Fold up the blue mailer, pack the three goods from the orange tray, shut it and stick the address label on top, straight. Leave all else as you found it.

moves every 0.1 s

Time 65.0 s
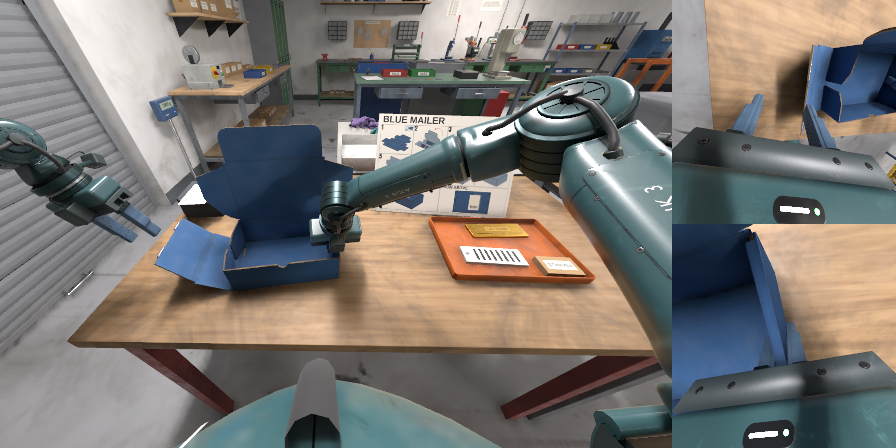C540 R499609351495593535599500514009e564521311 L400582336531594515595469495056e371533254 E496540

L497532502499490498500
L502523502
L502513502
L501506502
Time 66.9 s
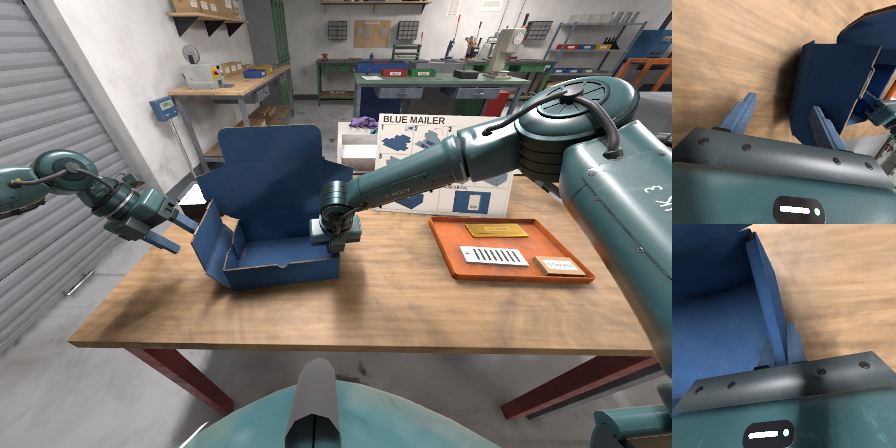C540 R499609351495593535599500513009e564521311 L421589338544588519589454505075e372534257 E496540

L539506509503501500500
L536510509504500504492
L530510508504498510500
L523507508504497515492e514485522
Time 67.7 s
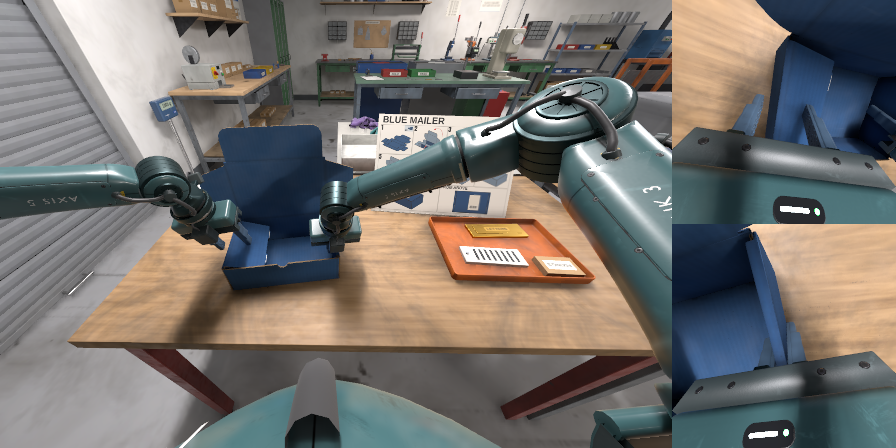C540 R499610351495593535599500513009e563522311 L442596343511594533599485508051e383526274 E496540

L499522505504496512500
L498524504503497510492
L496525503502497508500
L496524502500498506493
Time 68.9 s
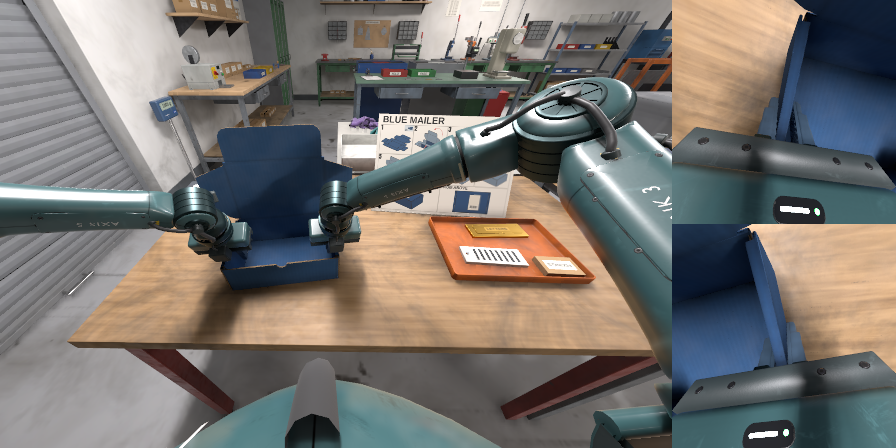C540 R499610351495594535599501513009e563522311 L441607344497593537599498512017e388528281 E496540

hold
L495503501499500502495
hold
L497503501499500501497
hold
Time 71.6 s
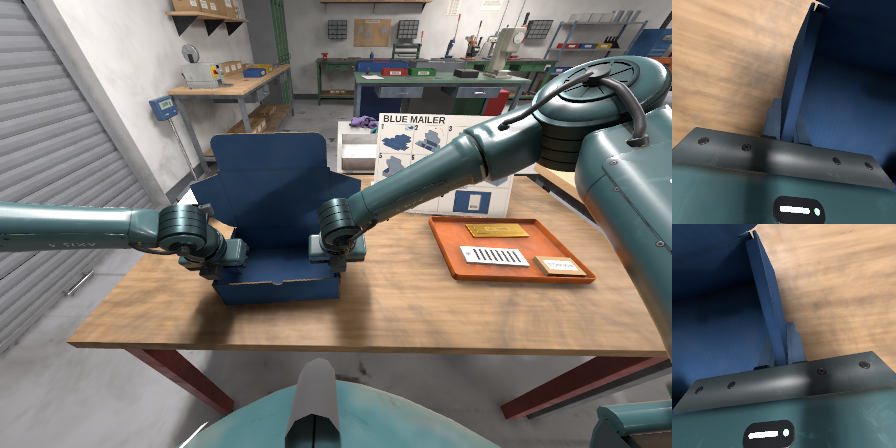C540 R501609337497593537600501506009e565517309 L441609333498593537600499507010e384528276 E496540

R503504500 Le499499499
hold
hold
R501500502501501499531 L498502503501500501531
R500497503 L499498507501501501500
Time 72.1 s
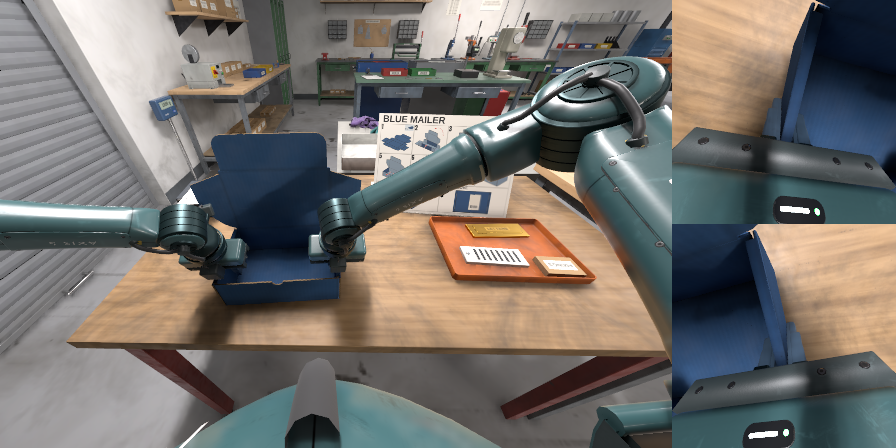C540 R501609337498593536600500506012e565517309 L441609333498593536600500507013e385527277 E496540

R499492502501501500500 L500494506
R499487499 L501488501501500500500
R500474496495500500500 L500473497495500500500
R500461494489500499500 L500459495489500499500
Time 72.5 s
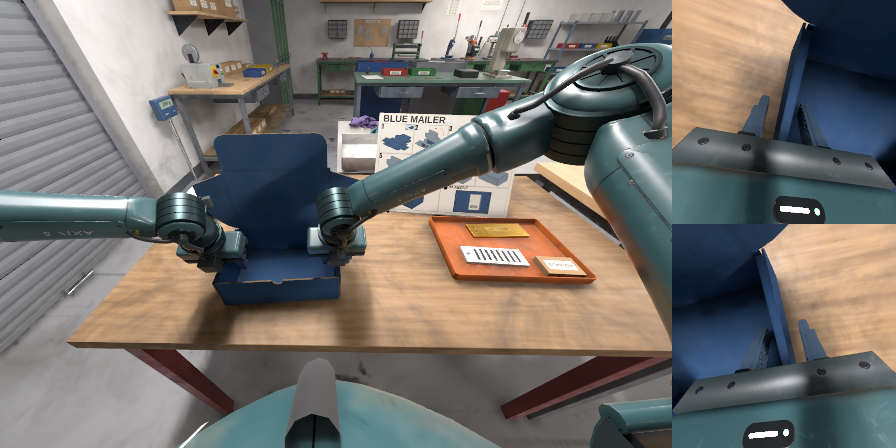C540 R501602336498594534600500505040e567514308 L441602334498594534600500506041e385525276 E496540

R500454494486500499500e510482491 L501453494487500499500e504477495
R504456494487501500530 L499453494486498498497e505480497
R525469498492509500500 L493452498482485491500e502486496
R549484502497518500500 L487450502478471483500e499493495
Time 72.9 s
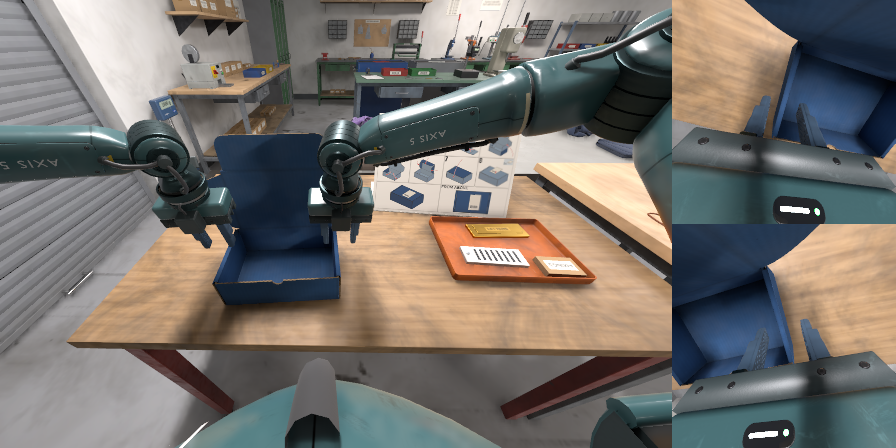C540 R505584335500598518600500500050e574507304 L440582332502599512599496515038e386517274 E496540

R563492505500524500500 L485447504476464478497e498496495
R567493507501526500500 L484445505475462476500e499498497
R568494509501526499500 L484443507475462474497e499500499
R567497511501526499500 L484444509476463473500e499502500
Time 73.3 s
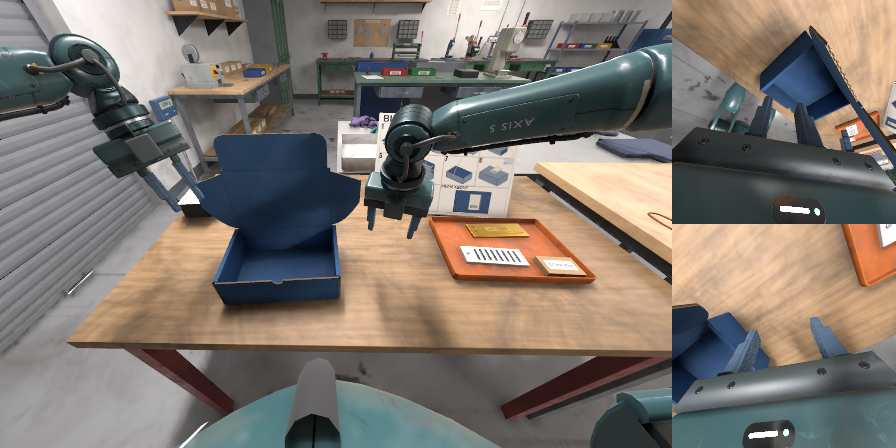C540 R533581338506598518593500463070e594506294 L433557334539591487570480569032e385516272 E496540

R567499514501526499500e537511480 L486445513477465472500e500503502
R567500515500526499500e536519482 L490450519478467471500e502505505
R566502517500525499500e532525485 L501470531479469469500
R566504519501525499500e525523487 L511492540481471469500
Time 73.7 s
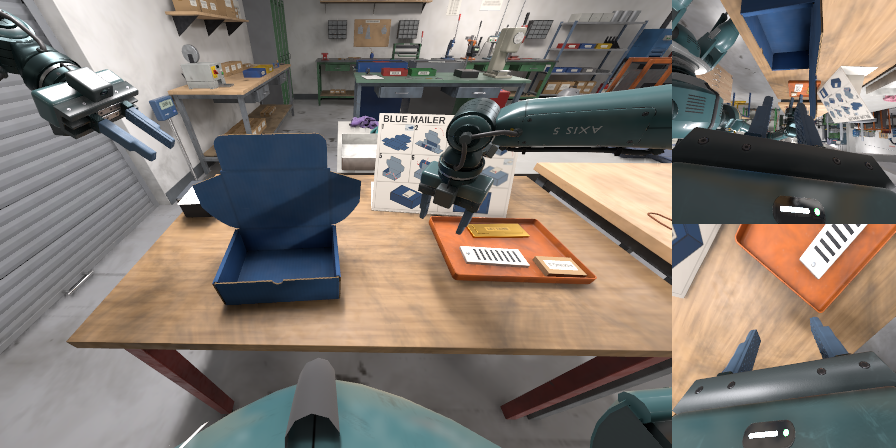C540 R559580343512598515575500434070e610513286 L429538341575565489526486596032e386518274 E496540

R566506521500526498500 L514509535485477475500
R564506522500526498500e511515495 L512515523490485482500
R563508524501526498500e507517500 L507512511495492490500
R563511526501526499500 L503506504
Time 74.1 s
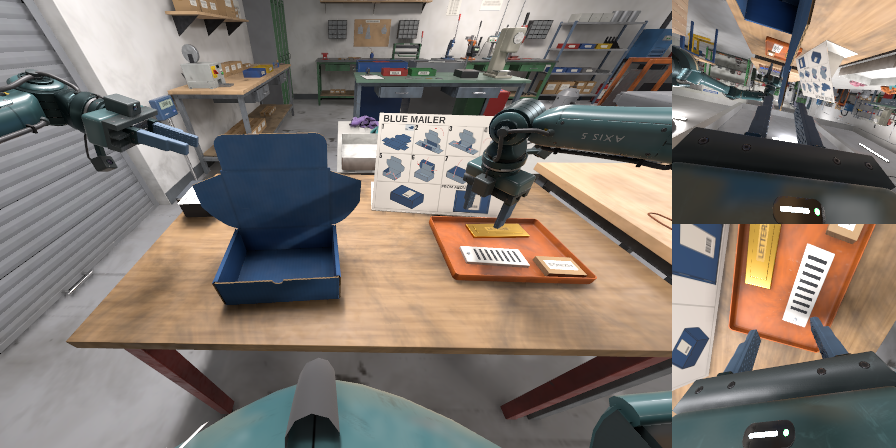C540 R591583354519598508540500408070e616521283 L434540353594534504495503600032e385527276 E496540

R561512528501526499500
R558512528501524498500
R545510524501519498500
R530507517501513499500
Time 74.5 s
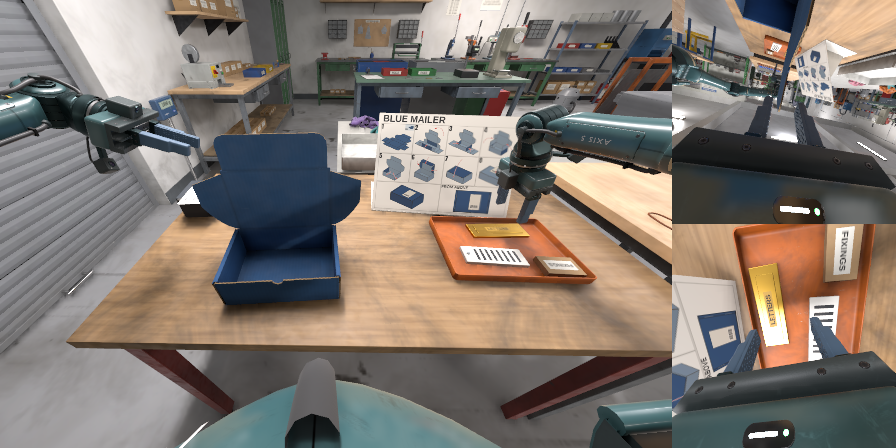C540 R615588364522598501505500400070e611526290 L434541353594534504494503600032e385527276 E496540

R514504510501506499500
R504501505500502499500
hold
hold
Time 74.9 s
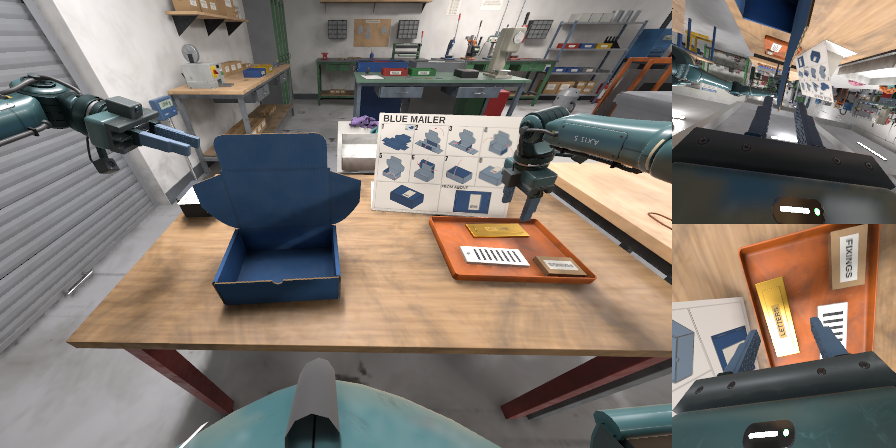C540 R619589367523597499499500400070e609527293 L434541353594534504494503600032e385527276 E496540

hold
hold
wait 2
L500499498
hold
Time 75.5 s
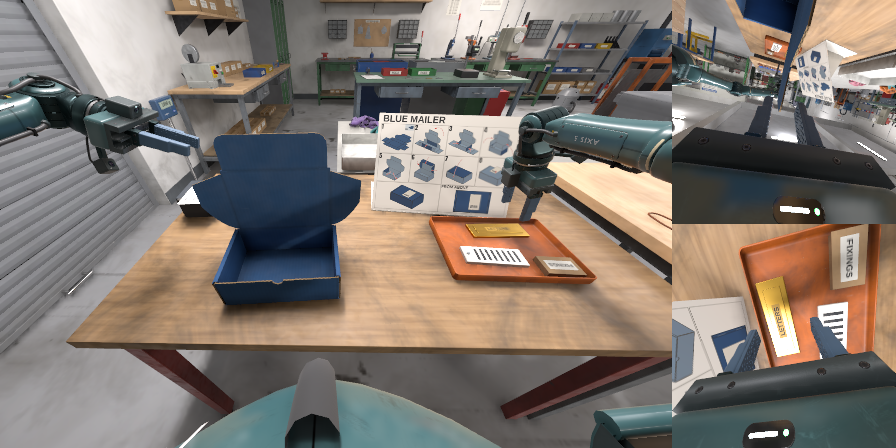C540 R619589367523597500499500400070e609527293 L434541353594534504494503600032e384527276 E496540

hold
R500500499
hold
R500500500501500500460
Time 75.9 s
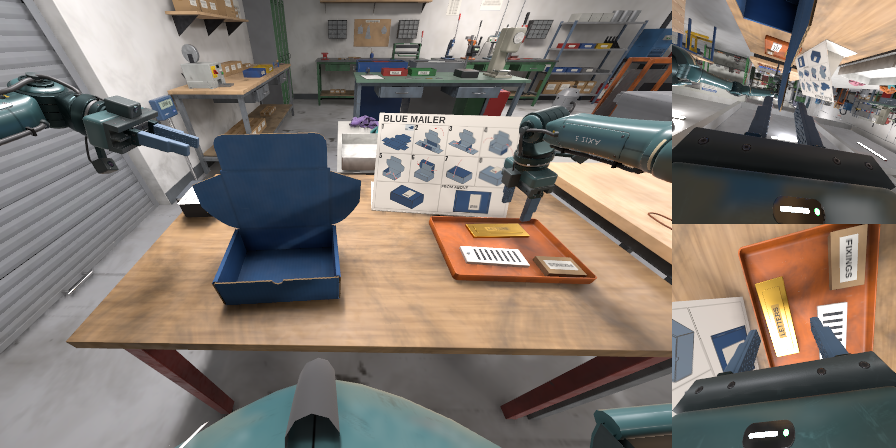C540 R619589367523597500499500400070e609527292 L434541353594534504494503600032e384527276 E496540

R500504504502500500460
R501508507502499500460
R502511509503499500460
R503512510504499500461
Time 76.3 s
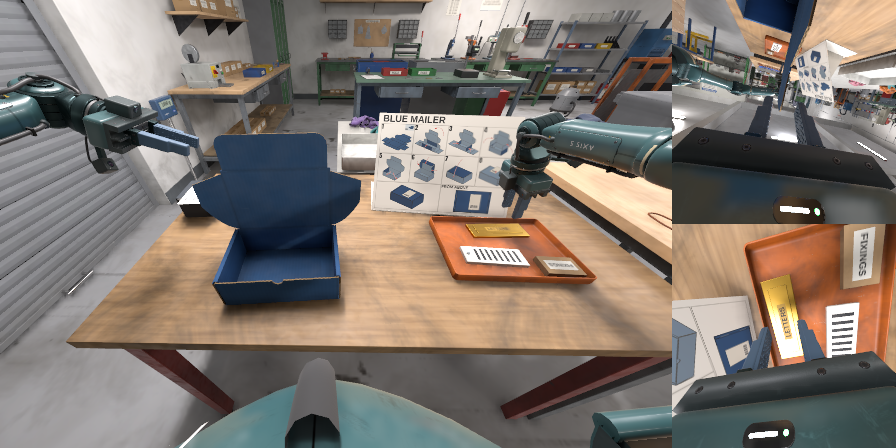C540 R619592370523597503500503400037e608529293 L434541353594534504494503600032e384527276 E496540

R503512511504499500500
R502512511503499500500
R502512510503500500500
R502513510504500500500
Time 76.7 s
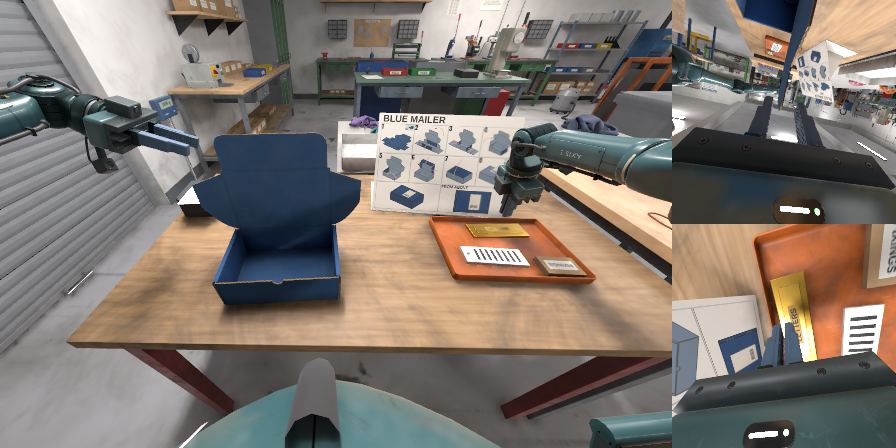C540 R620597374523597508501508400004e607532295 L434541353594534504494503600032e384527276 E496540

R502516506
R501518502
R500516500
R500513500
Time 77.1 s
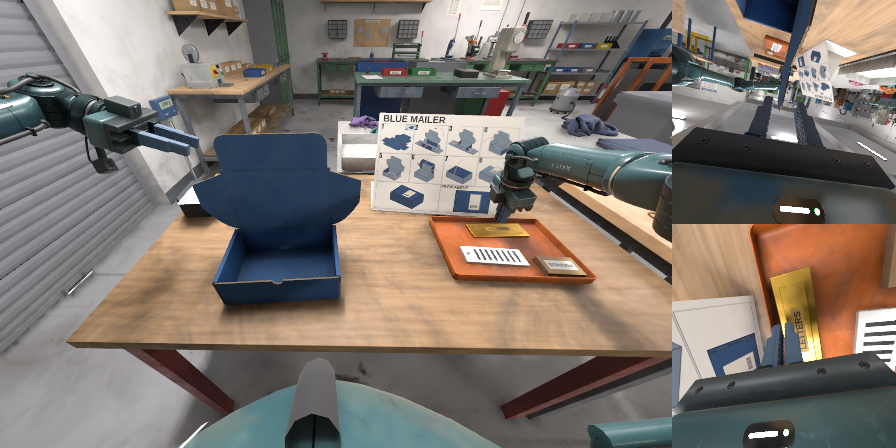C540 R621604376522597510501510401004e606536296 L434541353594534504494503600032e384527276 E496540

R500509500
R500507500
R500504500
R500501500500500500505
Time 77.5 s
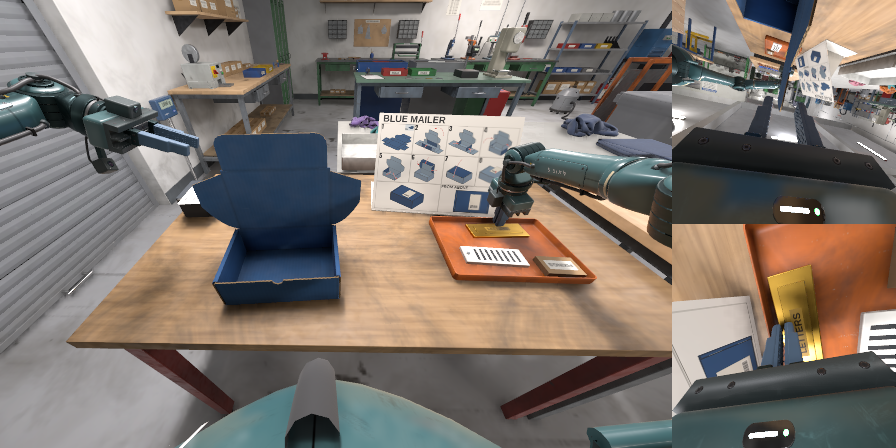C540 R621608376522597510501511401004e606537297 L434541353594534504494503600032e384527276 E496540

R500500499
R500501498500500500506
R500501497
R500500496500500500505
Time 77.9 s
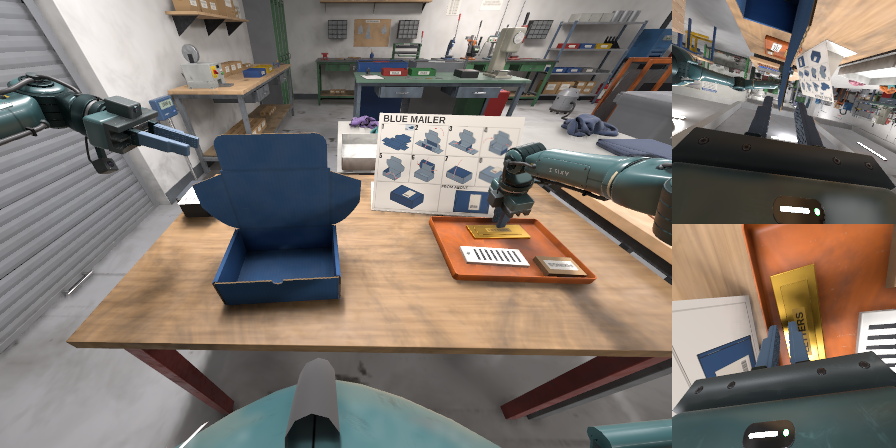C540 R621607375522597511501511401018e607537296 L434541353594534504494503600032e384527276 E496540

R501501496
R501500497
R500497498
R500493499
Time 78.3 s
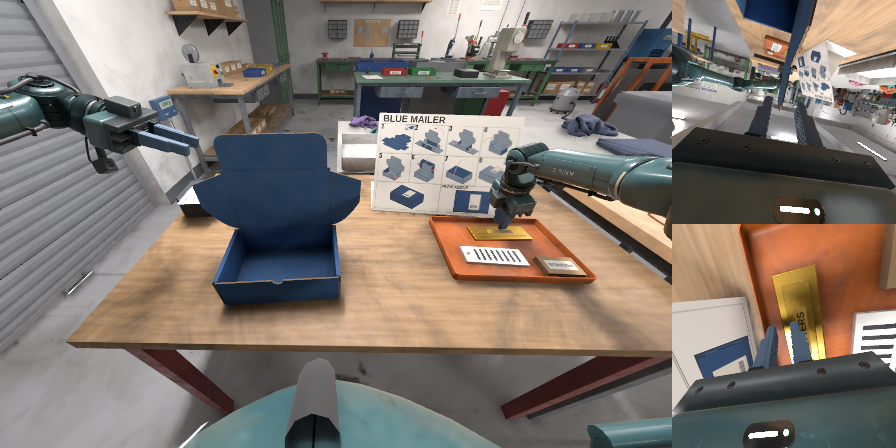C540 R621607374523597511501511401018e608536295 L434541353594534504494503600032e384527276 E496540

R500487500
R499484499499500500540
R497481493496500500540
R495479487493500500540e500486497
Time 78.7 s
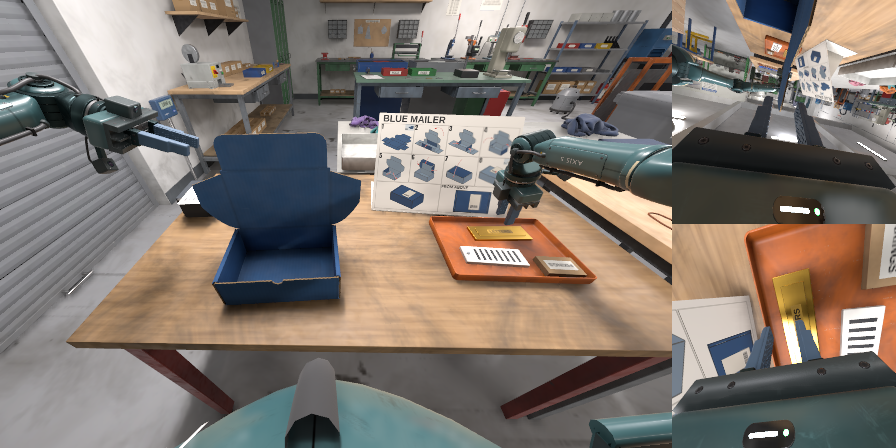C540 R620599372523597507501507400036e608533294 L434541353594534504494503600032e384527276 E496540

R495482486493500500539e500487497
R495486489495500500500
R497493493497500500500
R500497497
